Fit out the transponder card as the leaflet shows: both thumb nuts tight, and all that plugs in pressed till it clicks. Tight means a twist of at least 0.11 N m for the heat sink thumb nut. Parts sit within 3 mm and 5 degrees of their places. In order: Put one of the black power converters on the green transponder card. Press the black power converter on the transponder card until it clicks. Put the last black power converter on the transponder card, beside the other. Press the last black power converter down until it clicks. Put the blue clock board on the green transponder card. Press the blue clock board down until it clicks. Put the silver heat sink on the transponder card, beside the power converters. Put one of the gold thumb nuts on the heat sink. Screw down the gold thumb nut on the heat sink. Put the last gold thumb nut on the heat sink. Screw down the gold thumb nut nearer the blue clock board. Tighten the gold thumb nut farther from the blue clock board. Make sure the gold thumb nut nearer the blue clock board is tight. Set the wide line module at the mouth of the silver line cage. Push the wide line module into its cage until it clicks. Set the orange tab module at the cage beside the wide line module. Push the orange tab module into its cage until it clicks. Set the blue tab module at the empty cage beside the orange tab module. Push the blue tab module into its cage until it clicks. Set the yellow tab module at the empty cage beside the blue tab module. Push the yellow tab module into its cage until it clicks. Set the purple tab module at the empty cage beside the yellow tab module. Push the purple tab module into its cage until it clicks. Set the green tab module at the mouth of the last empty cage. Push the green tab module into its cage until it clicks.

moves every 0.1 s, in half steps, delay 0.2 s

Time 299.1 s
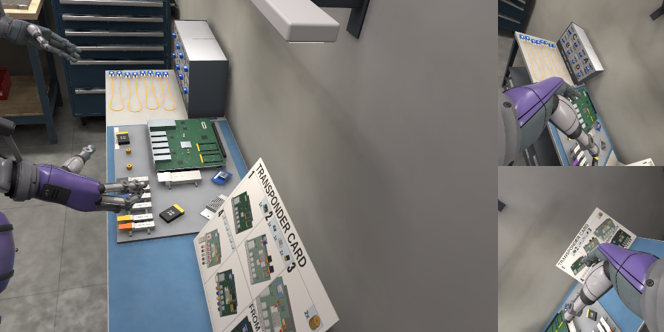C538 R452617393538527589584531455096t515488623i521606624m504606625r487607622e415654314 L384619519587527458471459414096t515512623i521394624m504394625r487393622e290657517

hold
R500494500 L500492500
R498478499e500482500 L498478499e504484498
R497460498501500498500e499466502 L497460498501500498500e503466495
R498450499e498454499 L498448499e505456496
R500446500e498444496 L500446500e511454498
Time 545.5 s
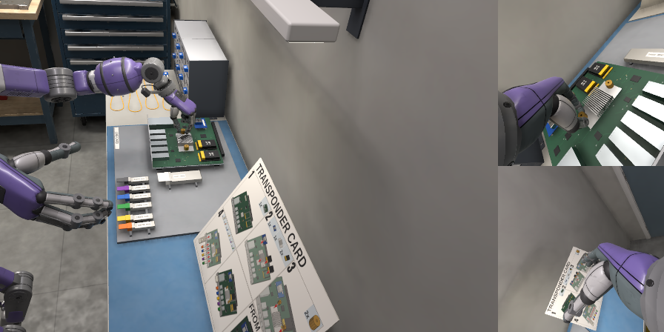C538 R451600366572527564557530424096t515488623i521606624m504606625r487607622e383636311 L466690539500600500405500530003t515466624i516441625m506456568r490459559e373652532

L501498498498538499500t499498499i500502499r500499499
Lt500493498i501505498m500501500r500500501
Lt500486496i502511496m500500501r500500501
Lt501479493i503518493m500500499r500499500
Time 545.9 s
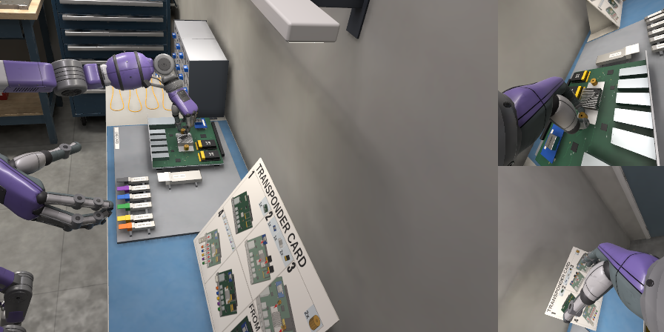C538 R451600366572527564557530424096t515488623i521606624m504606625r487607622e383636311 L466689539500600499419500559004t516468624i516441625m506456565r490458558e381645528

Lt502471488i505526488r500499498
Lt502472488i505525488m500499498
Lt501478492i503519492
Lt500492498i501507498m500500501r500500501
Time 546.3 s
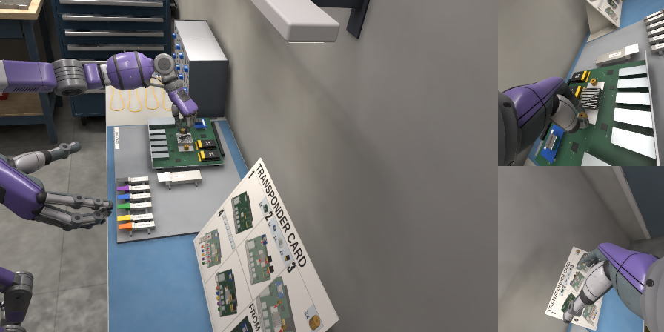C538 R451600366572527564557530424096t515488623i521606624m504606625r487607622e383636311 L466689539500600500419500559002t516466624i516443624m506455564r490457557e381646528

L500500500500494500500t500501500i500499500
L500500500502464501500t500501500i500499500
L500500500502432501500t500501500i500498500
L498502499500414500500t501501500i500498500e444548519
L498502499498404499500
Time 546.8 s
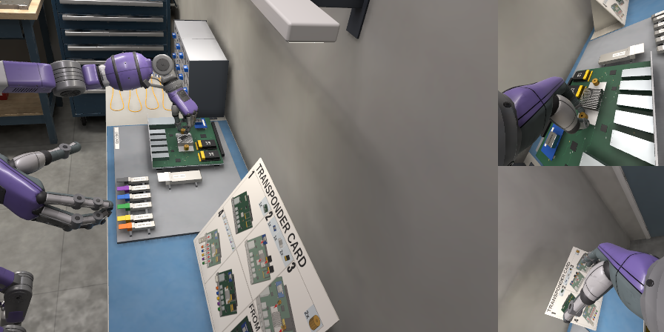C538 R451600366572527564557530424096t515488623i521606624m504606625r487607622e383636311 L466689539499600500410499543006t515469624i516441625m506455565r490457558e374651531

L500500500498396499500t500501499
L502500501500394500500e508526479
L502500501500394500500
L500500500500390500500
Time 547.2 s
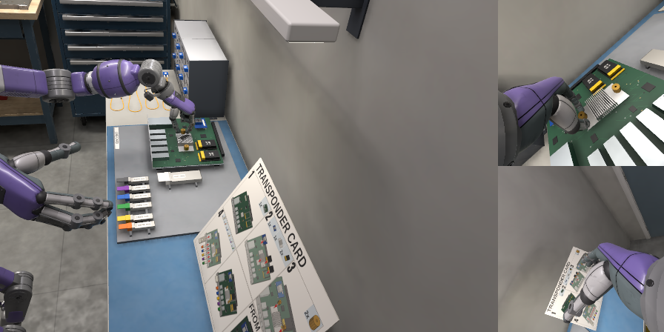C538 R451600366572527564557530424096t515488623i521606624m504606625r487607622e383636311 L466689539500600500404500472008t516470624i516439625m506455565r490457558e370658531

L500498500503412500500
L501498498503452500500
L500500500
Lt500500501i500499500m500501502r500501502
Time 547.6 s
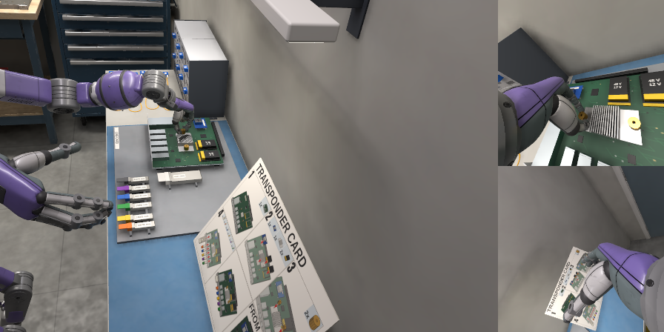C538 R451600366572527564557530424096t515488623i521606624m504606625r487607622e383636311 L466689539501600500444501417008t516470623i516439625m506455565r490457558e378660523

Li500498500m500501505r500502504
Lt500497501i500501501m500501509r500502508
L498500499499502502500t500489497i501511497m500500506r500501505
L498500499499504502500t499499500i499500500m500500504r500500504
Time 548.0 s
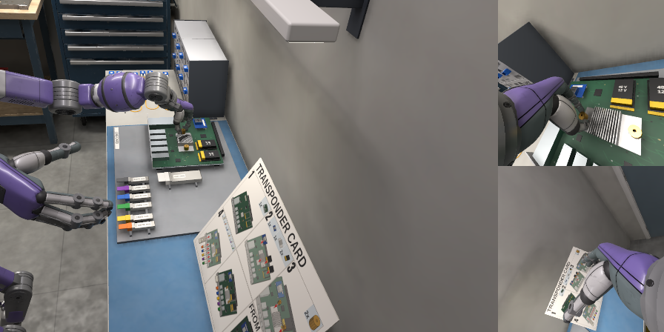C538 R451600366572527564557530424096t515488623i521606624m504606625r487607622e383636311 L466689539500600501446501416008t515470624i516438625m506457569r490459561e378659523

L500500500500504500500t500494498i501506498m500500501r500500501
L500500500500522500500t502484495i503516494m500500498r500500498
L500500500500560500500t503471488i505529487m500500497r500500497
L500500500500590500500t504464482i507535480m500500497r500500497
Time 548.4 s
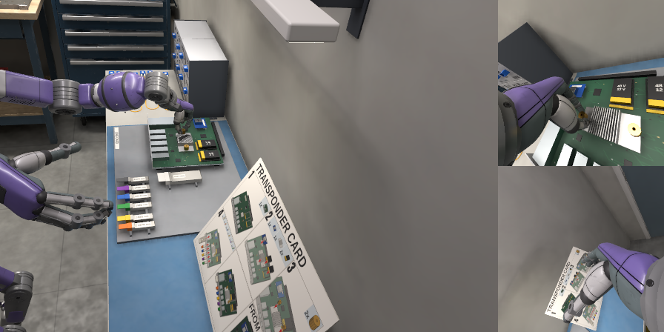C538 R451600366572527564557530424096t515488623i521606624m504606625r487607622e383636311 L466689539500600500442500418003t515466624i516440625m506457574r490460566e377660524

L500500500498604499500t504467483i506532482m500500497r500500497
L498500499498606499500t504471487i505528486m500500497r500500497
L500500500500604500500t503477490i504523490m500500497
L500500500500600500500t502484494i503517494m500500497r500499497
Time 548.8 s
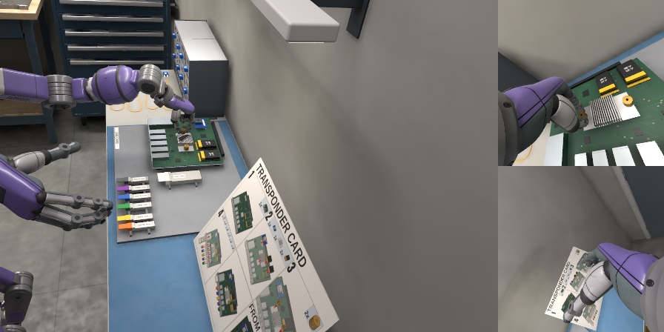C538 R451600366572527564557530424096t515488623i521606624m504606625r487607622e383636311 L466690539500600500404500473000t515464623i516441625m507457570r490460562e369658532

L500500500498594499500t501489497i502511497m500500497
L500500500497586500500t500493498i501508498m500500497r500499497
L501500498500560500500t500495499i501506498m500500497
Lt500496499i501504498m500499498r500499499
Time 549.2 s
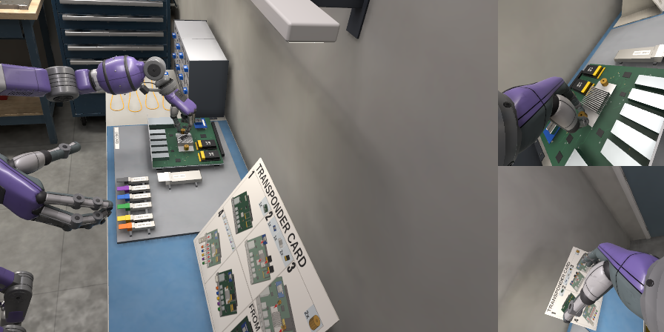C538 R451600366572527564557530424096t515488623i521606624m504606625r487607622e383636311 L465689539500600500410500543002t516465624i516441625m507456566r490459558e378649529

Lt500497499i500502499m500499500r500499501
L500500500500500500500t500497499i500501500m500500502r500500502
Lt500494499i500505499m500500503r500501502
Lt500492498i501508498m500500501
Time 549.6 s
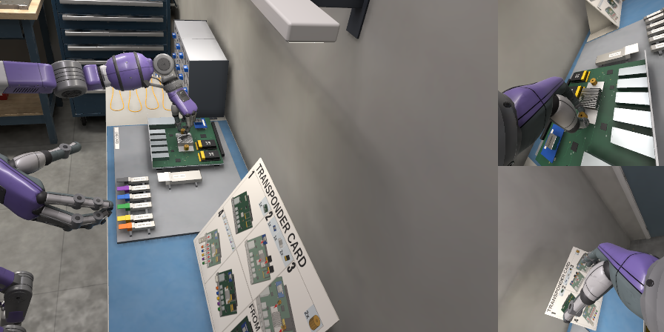C538 R451600366572527564557530424096t515488623i521606624m504606625r487607622e383636311 L465689539500600500419500559004t516467624i516440625m507456565r490458558e381647528

Lt500497499i500503499r500500499
L500500500500496500500t500501500i500499500m500500498r500499499
L500502500502468501500i500498500
L500502500500434500500t500502500i500497500
L498502499500412500500t500502500i499497500
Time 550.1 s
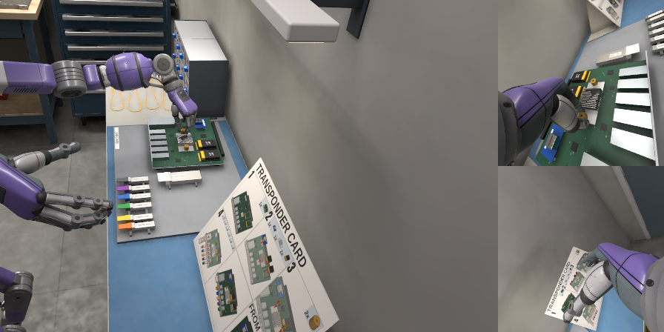C538 R451600366572527564557530424096t515488623i521606624m504606625r487607622e383636311 L466689539500600500414500551006t515468625i516440625m507456565r490458558e378649529

L500500500500402500500e462544502
L501500498498394499500i500499500m500500501r500500501
L501498498498392499500m500500502
L500500500500392500500t500501500i500499500m500502504r500502504
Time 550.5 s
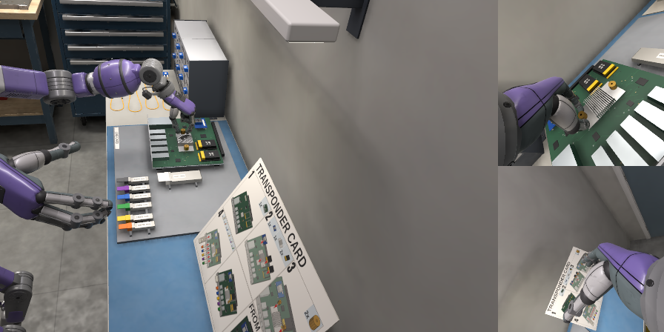C538 R451600366572526564557530424096t515488623i521606624m504606625r487607622e383636311 L465690539500600500402500482009t515470625i515437625m507456565r490458558e370658531

L500500503500390500500m500502504r500501505
L502498501500412500500m500502504r500501505
L501500498502454501500m500500502r500501504
Lm499500502
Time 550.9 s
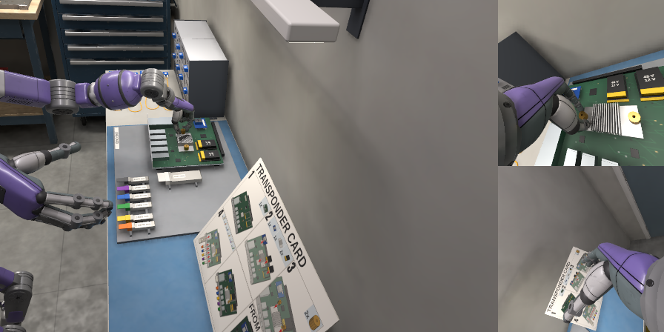C538 R451600366572527564557530424096t515488623i521606624m504606625r487607622e383636311 L466689539501600499441500419009t515471625i515436625m507458569r490459563e377661522

Lm499500502
hold
Lt500496500i500504500m500498504r500500501
L498500499500502500500t501486496i502513496m500498502r500499500
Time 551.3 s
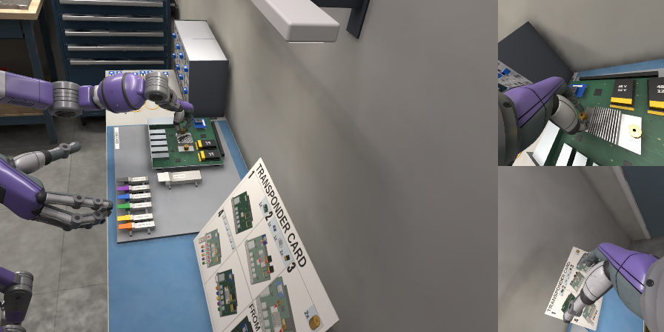C538 R451600366572527564557530424096t515488623i521606624m504606625r487607622e383636311 L466689539500600500445500416009t515471624i515436625m506458571r490460565e379660521

L498500499500504500500t504466485i506532485m500498499r500499498
Lt506458476i509540475m500500497r500500497
L500498500500522500500t506459475i509540474m500500497r500500497
L500498500500560500500t506458474i510541472m500500497r500500497
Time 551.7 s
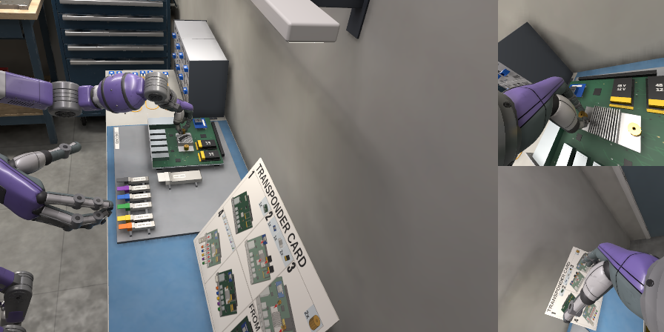C538 R451600366572527564557530424096t515488623i521606624m504606625r487607622e383636311 L465690539500600500444500417000t516464623i516441624m506456572r490459564e378661522

L500498500500592500500t506461477i509539476m500500497r500500497
L502498501500604500500t505465481i508535480m500500497r500500497
L502498501498608499500t503471486i506530485m500500497r500499497
L501498498498606499500t502478491i504524490m500500497r500499497
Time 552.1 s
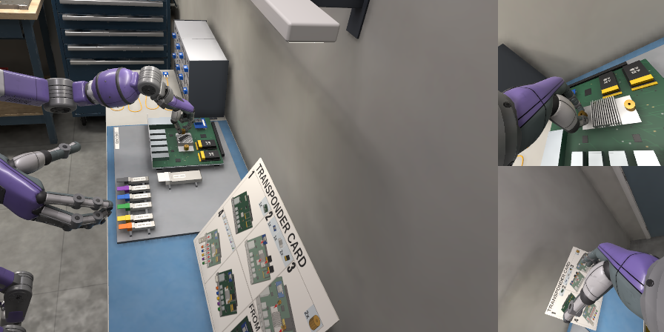C538 R451600367572527564557530424096t515488623i521606624m504606625r487607622e383637311 L465690539499600501407500462000t516463623i516441624m506456568r490459560e370660529

L501498498498602499500t501485495i503517494m500500497r500499497
L501500498500596500500t501489497i501512496m500500497
L501500498500586500500t502493498i499507497r500499498
L500498497500558500500t502494498i500504498m500499498
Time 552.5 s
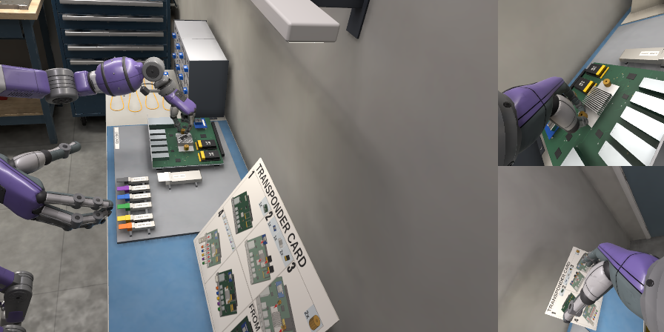C538 R451600367572527564557530424096t515488623i521606624m504606625r487607622e383636311 L465690539500600500407500536002t514465624i517441625m506456564r490458557e375653530

L500500497500524500500
Lt501488496i501509497m500499500r500500501
Lt502479492i503518493m500500501
Lt503474489i504523490
